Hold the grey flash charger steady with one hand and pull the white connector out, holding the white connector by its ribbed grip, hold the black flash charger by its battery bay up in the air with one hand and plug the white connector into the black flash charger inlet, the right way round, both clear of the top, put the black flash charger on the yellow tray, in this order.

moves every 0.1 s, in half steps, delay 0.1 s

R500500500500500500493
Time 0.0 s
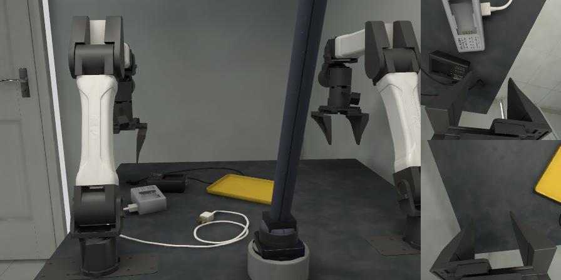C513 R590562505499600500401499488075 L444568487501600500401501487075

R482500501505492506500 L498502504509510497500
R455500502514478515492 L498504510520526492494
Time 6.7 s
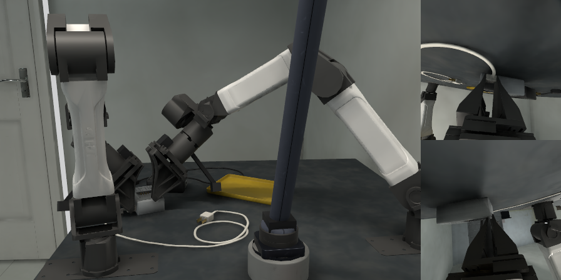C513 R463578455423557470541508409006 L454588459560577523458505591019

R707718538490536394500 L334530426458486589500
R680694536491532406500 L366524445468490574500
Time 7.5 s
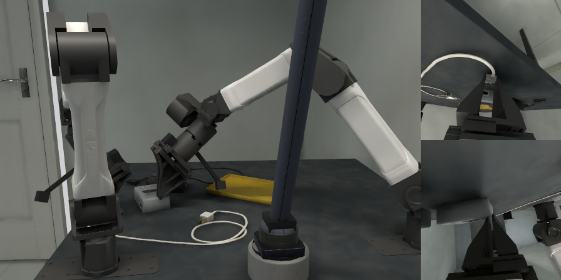C513 R464577459423558473538509408006 L445589456545587519455503589019

R498510472500496494500 L534476539520506481500
R497510470499496496500
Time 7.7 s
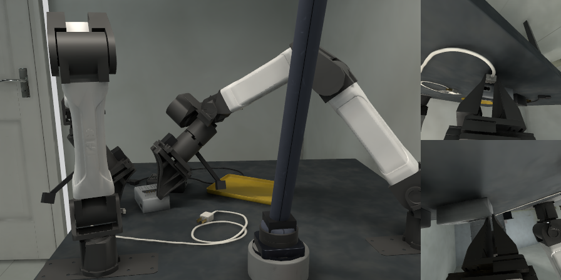C513 R464577459422557473539509408006 L448588458549584522457502590019

hold
hold
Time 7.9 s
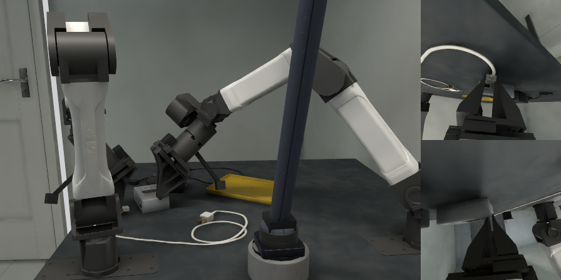C513 R463576457423557472540509409006 L449588459551583523457502590019

hold
R496488498501500501500 L500490511504502499500
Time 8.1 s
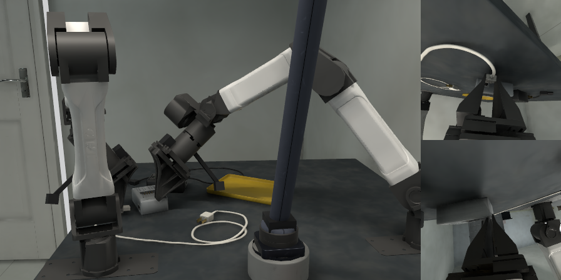C513 R463576456423557472540509409006 L449588459552582523457502590019

R491468505503500509520 L498494504501502499500
R490464507
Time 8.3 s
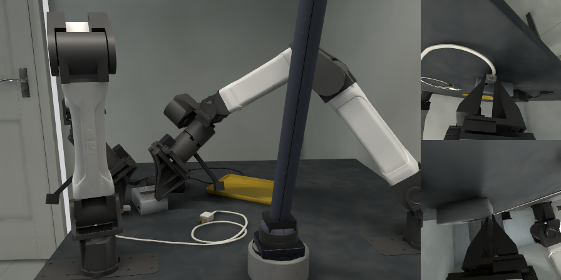C513 R463576456423557472540510409020 L449588459552582523457502590019

R491464505 L501490501499500499500
R500464503501500504500 L511470495495494494500
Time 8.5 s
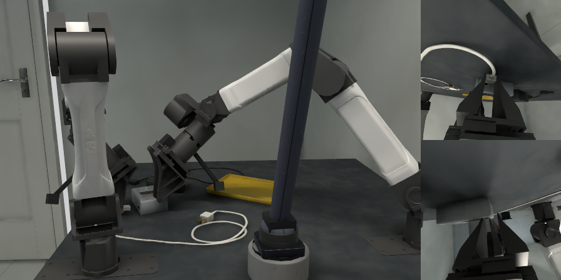C513 R463576457423557472540510409026 L449588459552582523457502590019

R510460502499500499500 L523446487489484488500
R524446505497500491500 L534416495488462476500
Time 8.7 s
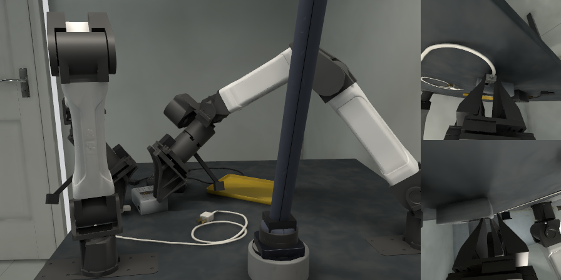C513 R463576457423557472540510409026 L450587458552582522456504590019

R538436514496506484500 L546392508488438461500
R551442545497522473500 L557384526494416450500
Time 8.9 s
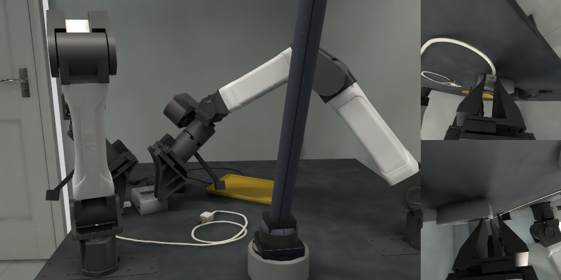C513 R465575457425559471540507409026 L451582458553581525449507586019

R563458587495540463500 L564388539497402442500
R567468635501558460500 L564396544499396441500
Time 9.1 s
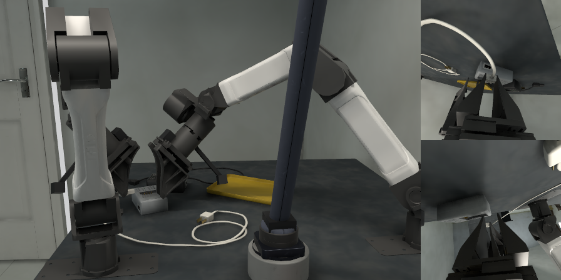C513 R467572459427562472538504408026 L454575459555576534436512576019

R567478673504572460523 L558402550503396445500
R564500687505576462500 L552416550503398448500
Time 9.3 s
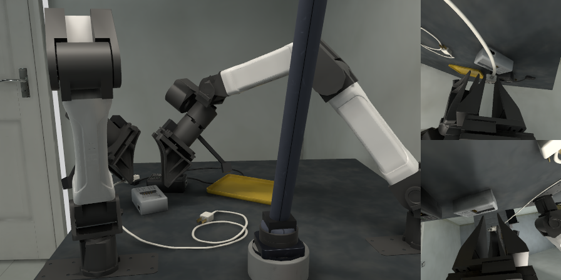C513 R470566468427566483527504404026 L457568463553570548423517561019

R563532683502574462540 L545426545504400449500
R555556660500564467527 L535430546503396451500
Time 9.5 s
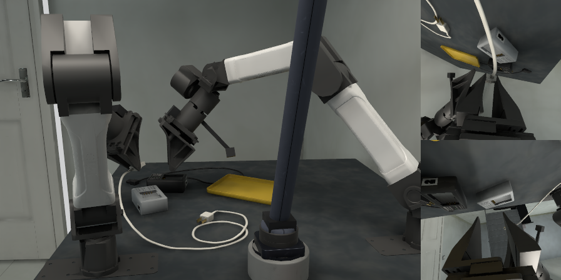C513 R472563482427569496511506401066 L461563464550564558415524547019

R543566630498550474500 L528432547504394452500
R524560593499534484500 L524436546507392455500
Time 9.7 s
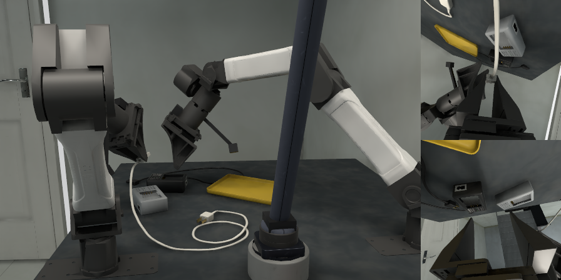C513 R475567492432573505499506400075 L464559466544559568410531531019

R504546560502518496500 L521440543508396456500
R493530534501508501500 L520450536508408462500
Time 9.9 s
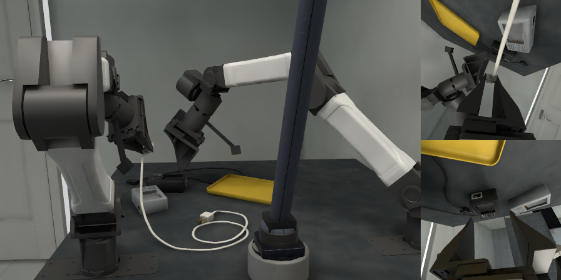C513 R476571497434575509493506400075 L467554468536554576409538515019

R490522518500502503500 L519462526508426471500
R488518514 L525474512505458482500
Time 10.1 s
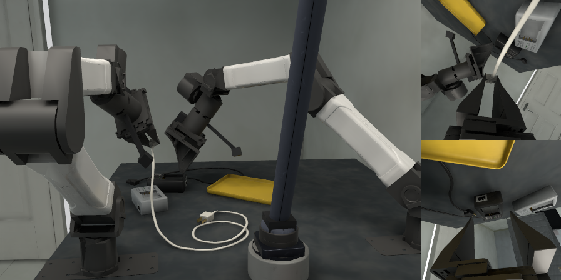C513 R476571498434575510492506400075 L470551469528551582411545502019

L531484501504488493500
L526492495503502500500
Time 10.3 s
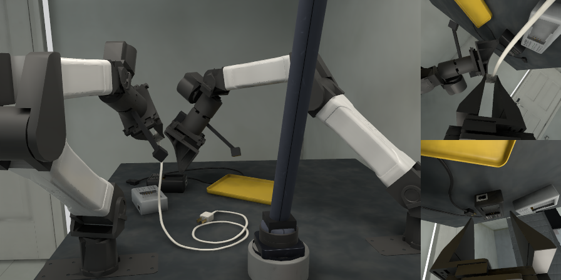C513 R476572498434574510492506400075 L473549470524549584412547497019

hold
L510494499503506500500
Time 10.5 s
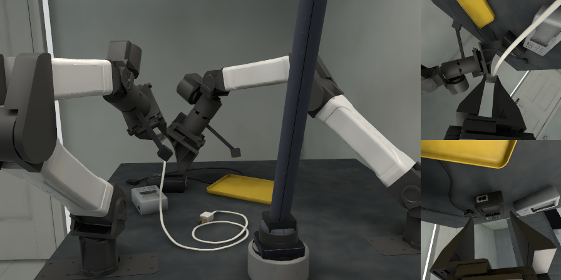C513 R476572498434575510492506400075 L474549469525550583412547499019

hold
hold
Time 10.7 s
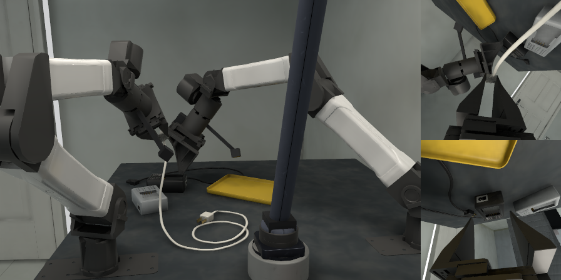C513 R476572498434575510492506400075 L474549469525550583412547499019

R484528504500500503500
R474542502501498504500
R466558505503498506500
R460576505503500506500
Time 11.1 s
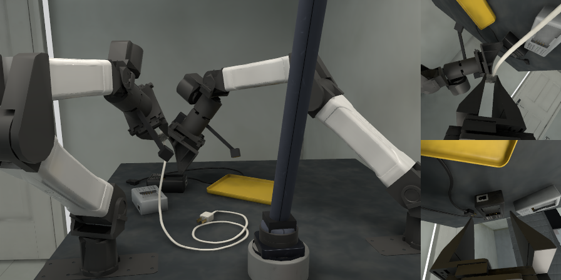C513 R475571499433573510492507401075 L474549469525550583412547499019

R463590505
R466590502
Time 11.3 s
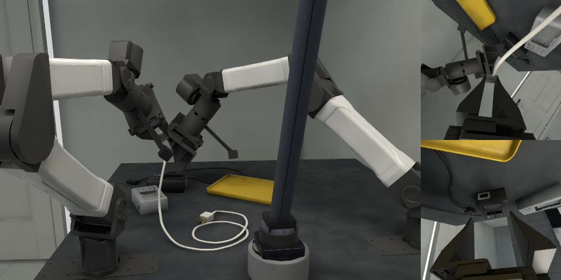C513 R473574499431572511493508401075 L474549469525550583412547499019

R470576495497500497500
R501500499499500499500 L500500500500500500500
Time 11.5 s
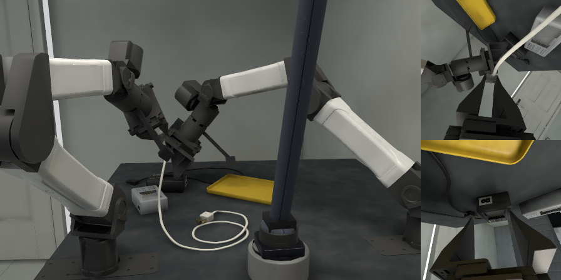C513 R471576500430571511492508401075 L474549469525550583412547499019

R506500497
hold
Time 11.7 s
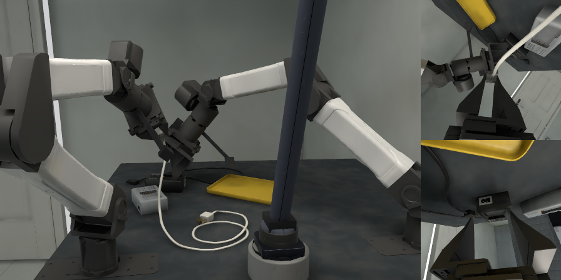C513 R471575500430571511492508401075 L474550469525550583412547499019

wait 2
R519516479495498486500
R528524465491496479500
R522512468493496481500
R513496474496496487500
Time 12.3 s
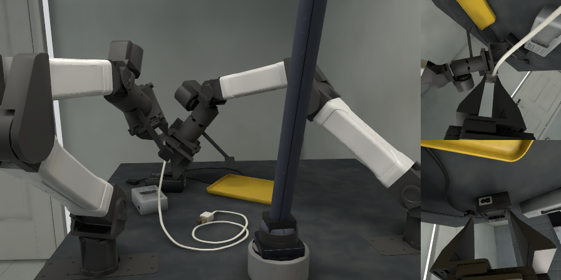C513 R472576499431572510492507401075 L474550469525550583412547499019

R505490479500496492500
hold
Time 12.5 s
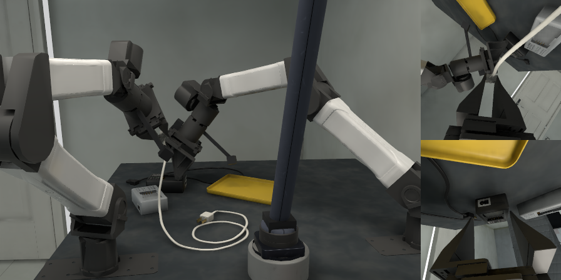C513 R473576498433574509493506400075 L474550469525550583412547499019

hold
hold
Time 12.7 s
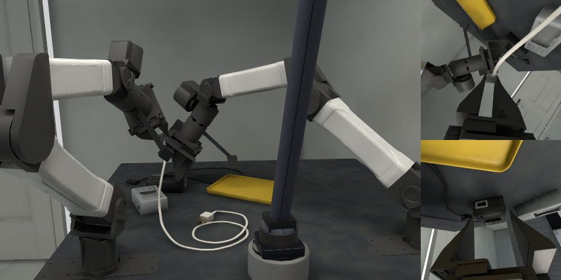C513 R473576497434575508494506400075 L474550469525550583412547499019

R492510500
R486532502503500500500
R477542505504500502500
R470550506504502504500
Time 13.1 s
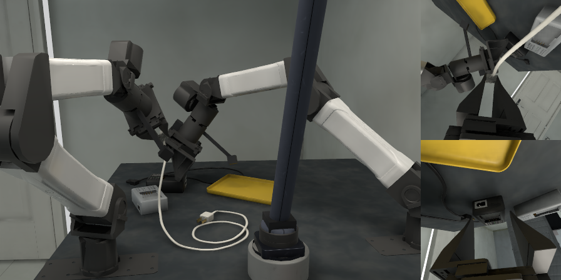C513 R473576497434574509494506400075 L474550469525550583412547499019

R467562506504502504500
R470570501
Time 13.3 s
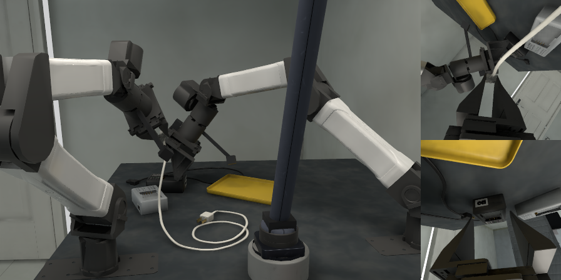C513 R471577498432573510493507400075 L474550469525550583412547499019

R480572494500500497500
R492566488497500494500
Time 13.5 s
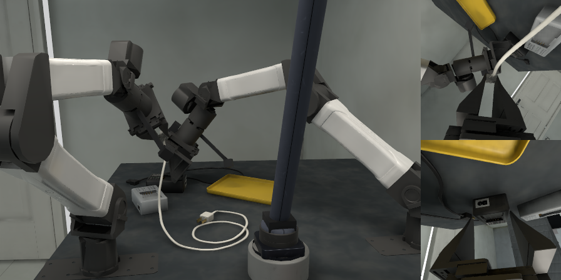C513 R469579498431572510493508401075 L474550469525550583412547499019

R497554489496500493500
hold
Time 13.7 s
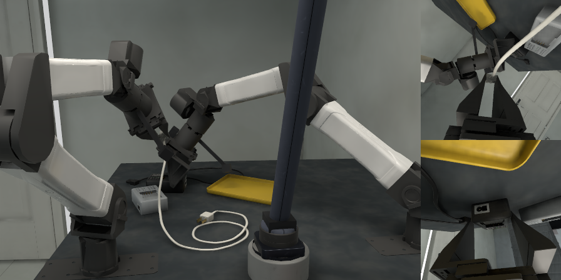C513 R469582498432572510494508400075 L474550469525550583412547499019

hold
hold
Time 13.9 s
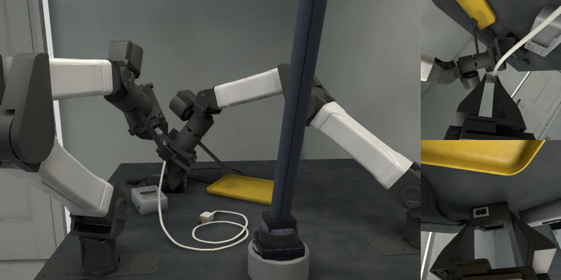C513 R469583497432573510494508400075 L474550469525550583412547499019

R503538492496500493500
R505542490496500490500
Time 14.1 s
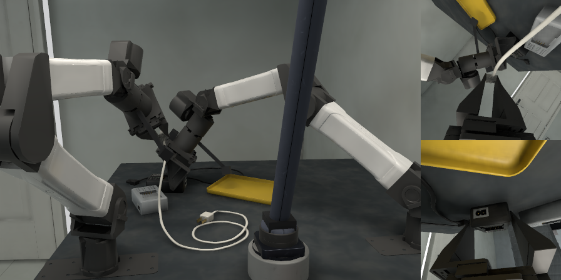C513 R469583497432573510494507400075 L474550469525550583412547499019

hold
R506540492497500491460
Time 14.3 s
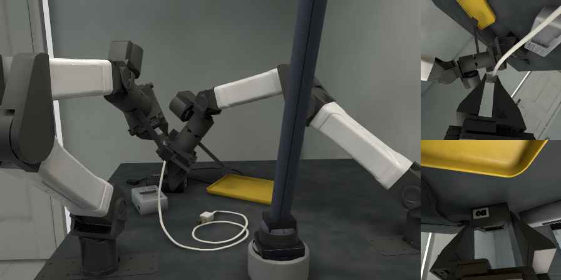C513 R469583497432573509494507400075 L474550469525550583412547499019

R506534492497500491460
R504528493497500494460
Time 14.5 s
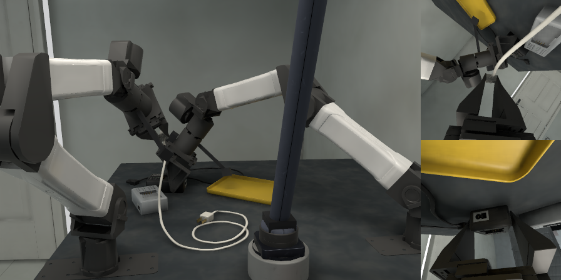C513 R469585497433574509494507400064 L474550469525550583412547499019

R504528493497500494490
R504528493497500494490
R504528493497500494490
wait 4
R507476493490502501500
R507430490480506511500 L499502499
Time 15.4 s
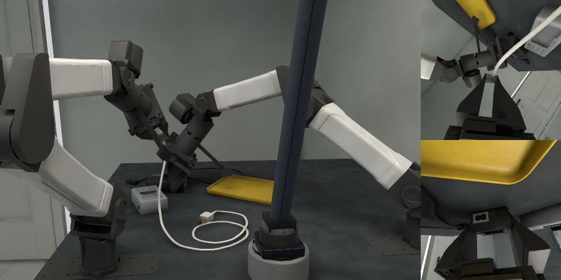C513 R469585497433573509494507400064 L474550469525550583412547499019

R506396478456512520500
R498368460430516531500
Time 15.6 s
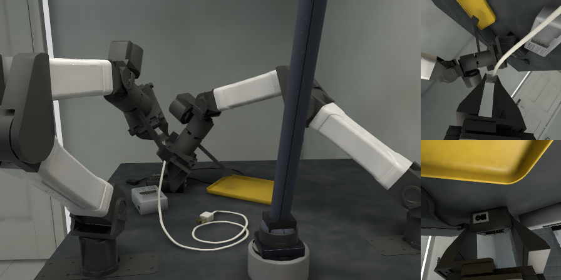C513 R470583497433574507492503400064 L474550469525550583412547499019

R485338467414522546500
R477324478406526555500 L500502500500500497500
